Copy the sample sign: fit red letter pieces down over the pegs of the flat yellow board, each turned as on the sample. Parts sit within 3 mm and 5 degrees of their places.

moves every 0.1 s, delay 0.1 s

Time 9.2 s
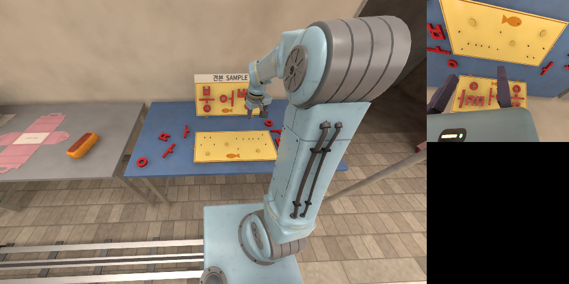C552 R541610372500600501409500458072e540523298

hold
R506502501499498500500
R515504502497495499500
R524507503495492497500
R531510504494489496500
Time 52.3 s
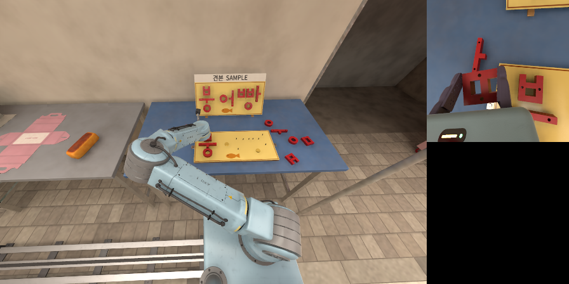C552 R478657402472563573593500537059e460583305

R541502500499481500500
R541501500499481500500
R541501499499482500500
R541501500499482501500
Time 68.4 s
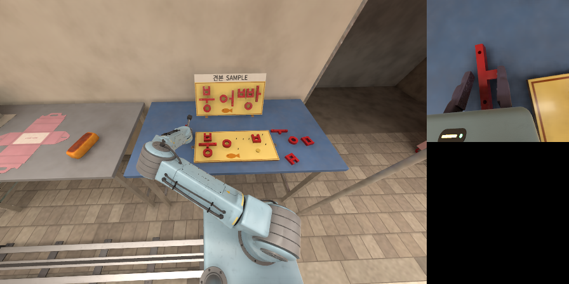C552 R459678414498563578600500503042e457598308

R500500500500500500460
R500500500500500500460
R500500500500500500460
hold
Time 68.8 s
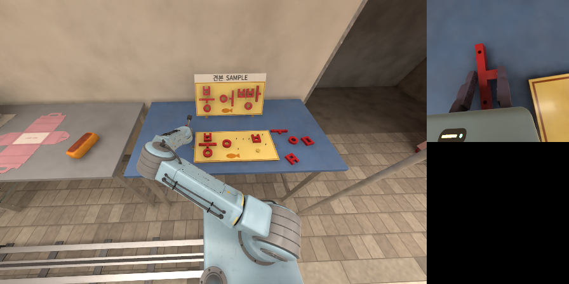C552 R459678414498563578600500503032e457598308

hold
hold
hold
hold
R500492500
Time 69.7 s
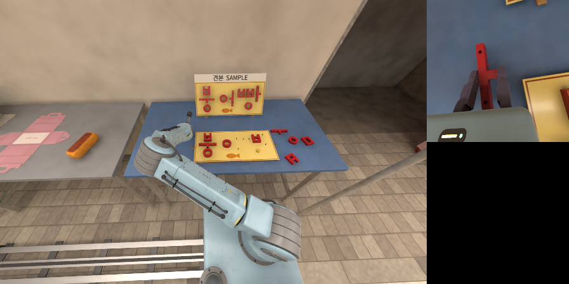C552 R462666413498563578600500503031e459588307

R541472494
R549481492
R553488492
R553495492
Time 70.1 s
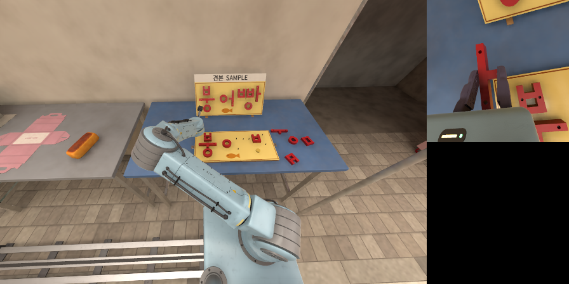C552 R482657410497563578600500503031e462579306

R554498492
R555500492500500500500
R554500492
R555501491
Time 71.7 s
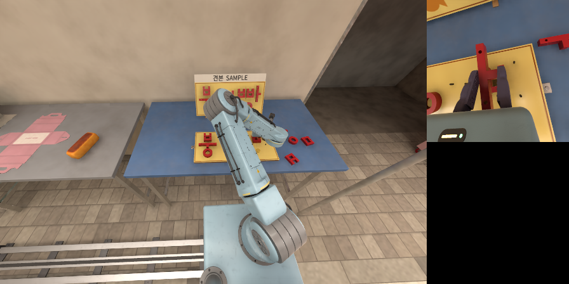C552 R577660397497563578600500503031e512580352

R531519495e532517517
R518518498500500500500e521516512
R507515499e510512507
R502509499e504507503
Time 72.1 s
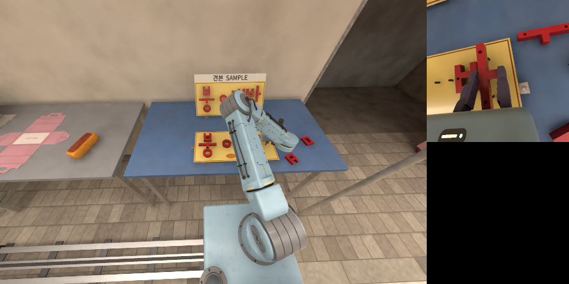C552 R586668396497563578600500504031e522586357

Re501503501
hold
hold
R500502501
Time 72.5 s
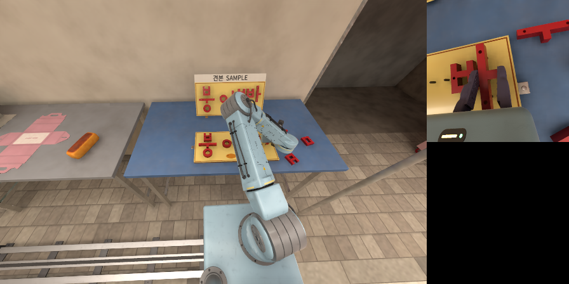C552 R586668396497563578600500504031e523587357

R500504501501500501500
R501506501
R501506500
R499506500
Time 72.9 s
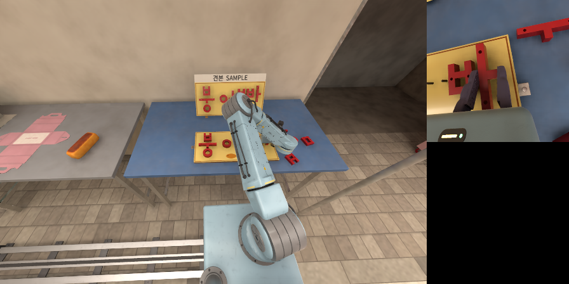C552 R586671396496562578600501504031e524588358

R499506500
R500506500
R500506501
R500505500
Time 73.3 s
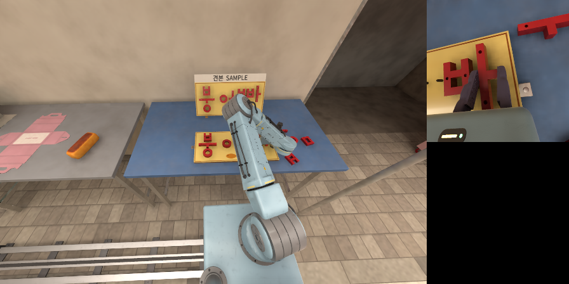C552 R586673396496562578600501504031e524590359

R500504500
hold
hold
R500501501500500500510
R500501501500500500506
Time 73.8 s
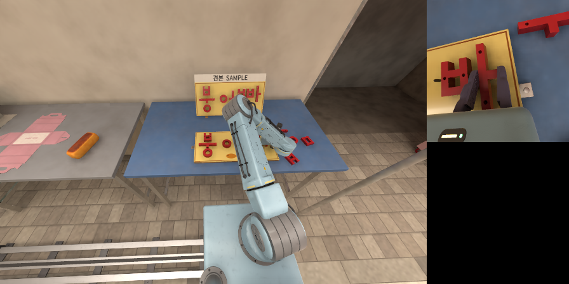C552 R586674396496562578600501504031e524591359

hold
hold
R500499500
R501498500
R502492499
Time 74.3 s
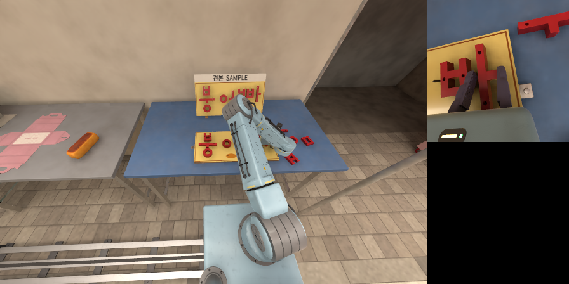C552 R586674396496562578600501504037e524591359

R502483499500501500500
R508477499500504500500
R521473499499509500500
R535476498498513500500
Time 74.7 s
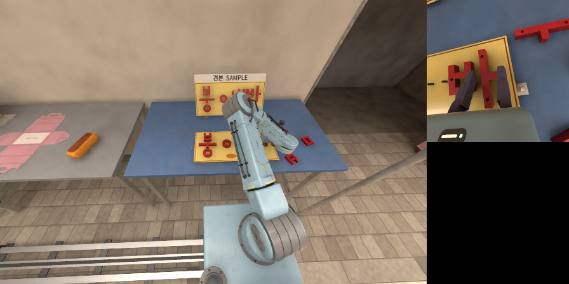C552 R589666396500562578600501500037e525584357

R544483497498516500500
R550491496498517500529e515505505
R552497496499518500500e519510507
R550501496499517500500e521511507
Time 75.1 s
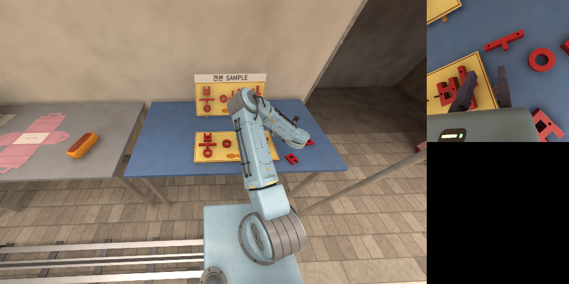C552 R609660395518565574597501476042e532584358

R549504496498516500500
R544507496498514500500
R535511497499512500500
R524513498500509500500
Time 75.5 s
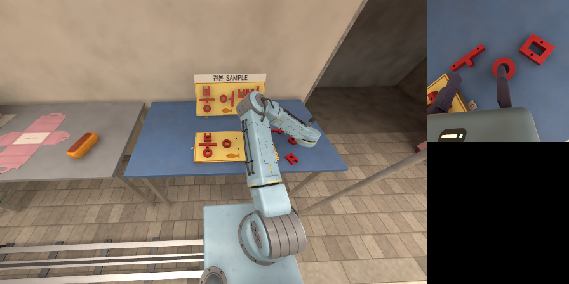C552 R629662393534567566589500454066e541590361

R513514499500505500500
R506510499500503500500
hold
hold
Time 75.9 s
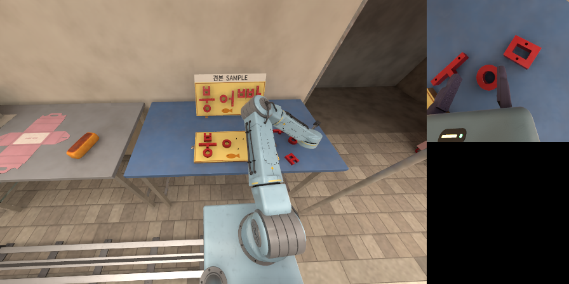C552 R635667393539567564585500448066e543594362

hold
R500509499
R500518498
R500520499
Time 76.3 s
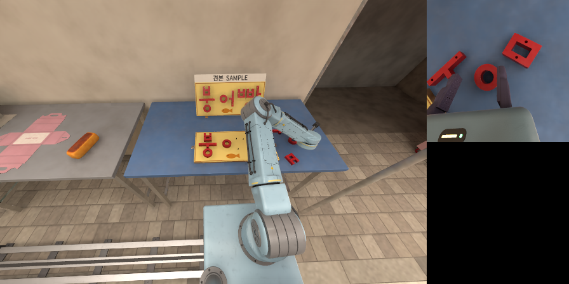C552 R635671392539567564585500448066e544597363

R500517499
R500513500
R499510500
R499506501
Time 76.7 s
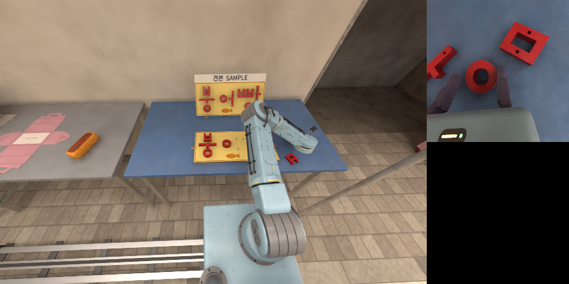C552 R635677392539567564585500448066e545601364

R498503501
hold
hold
R500500500500500500460
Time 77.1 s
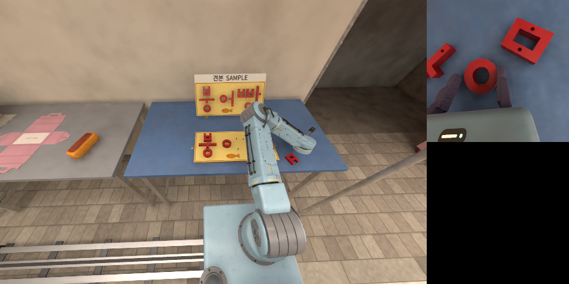C552 R634678392539567564585500448066e544602364

R500500501500500500460
R500500501500500500460
R500500500500500500460
R500500499500500500490
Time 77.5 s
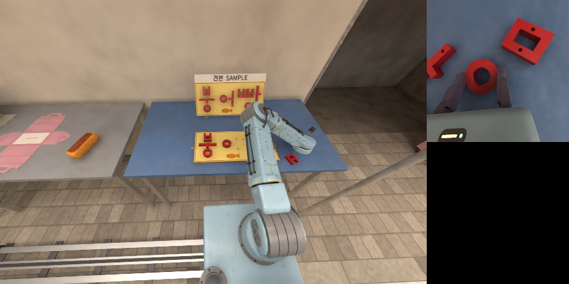C552 R634678393539567564585500448054e544602364

R501500500500500500490
R501500500500500500490
R500500500
hold
hold
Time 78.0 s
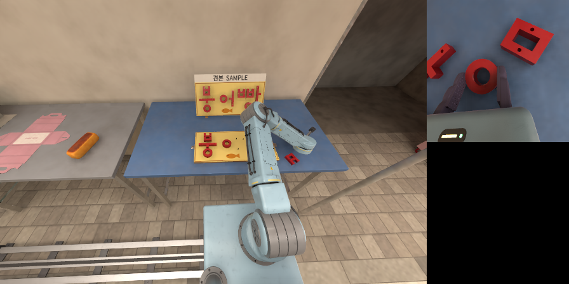C552 R634678393539567564585500448054e544602364

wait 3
R500493500
R499485500
R495476498500497500500e495481496
R490470497499493500500e495475494
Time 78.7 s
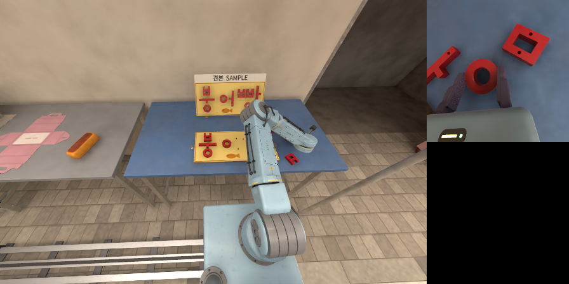C552 R633672392538567564586500449054e543597363

R476469494499489500500e488470492
R463472490500487500500e481469490
R454481488500486500500e479473489
R452489487500485501500e479478490
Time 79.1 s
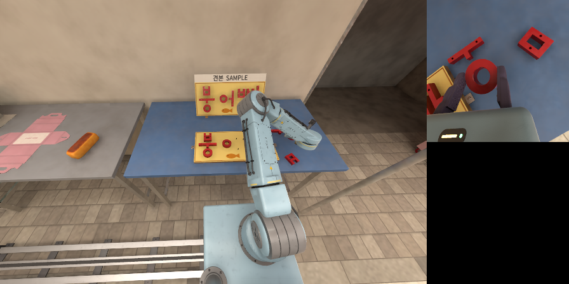C552 R619660388526567570594500466054e536584359

R449494487500483501500e479483491
R448498487500483500500
R448502486500484500500
R448504486500484500500
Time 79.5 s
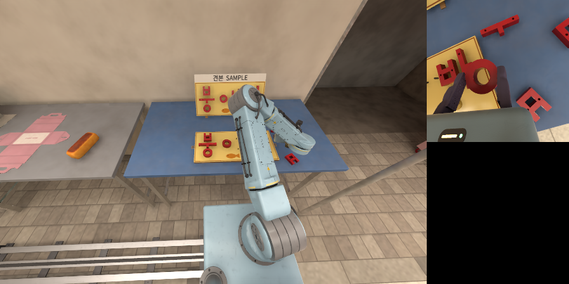C552 R597659382508567574599500490054e527578355

R451506487500485500500
R453510488500486501500
R462514490500488501500
R472517492500491500500e491511503
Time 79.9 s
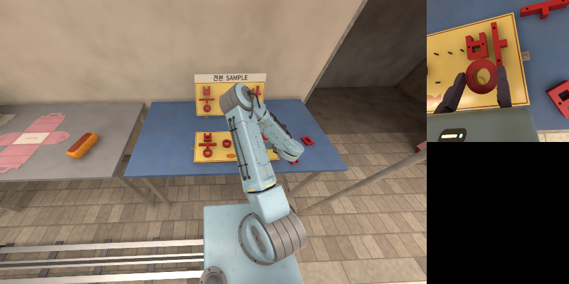C552 R578662376493567574600500510054e520576353

R483516496500494500500e495514505
R492513498500496500500
R498508499
R500503500
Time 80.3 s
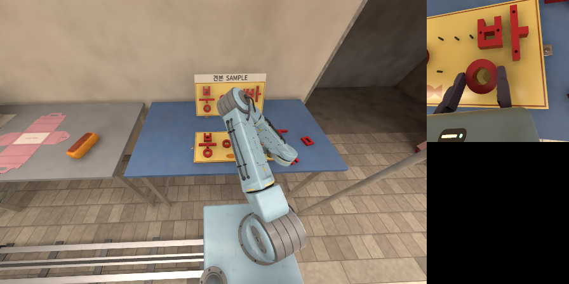C552 R573668375488567574599500516054e519581354

hold
hold
R501503500
R502505501
R502507501
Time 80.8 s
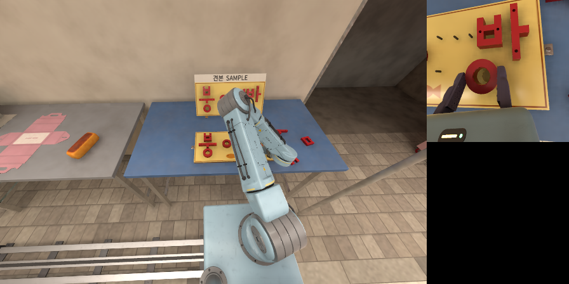C552 R573669375488567574599500516054e520582355

R501508500
R500508500
R499507500
R500506500
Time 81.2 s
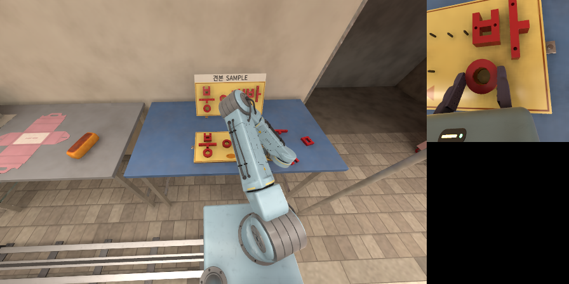C552 R573672375488567574599500516054e521585356

R500505500
R500503500
hold
R500501500500499500500
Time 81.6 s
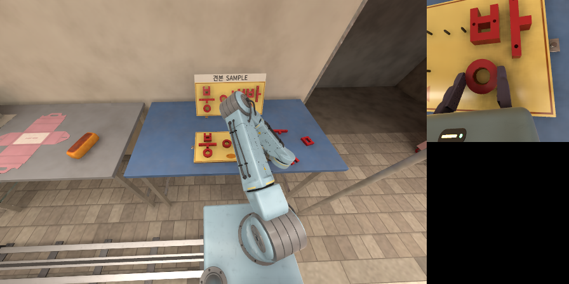C552 R573674375488567574599500516054e521586357

hold
R500501500500500500500
R500501500500500500510
R500501500500500500507
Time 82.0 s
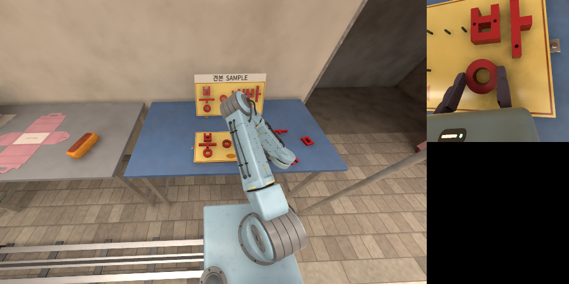C552 R573674375487566574599500517054e522586357

hold
hold
hold
R501498501
R502495501
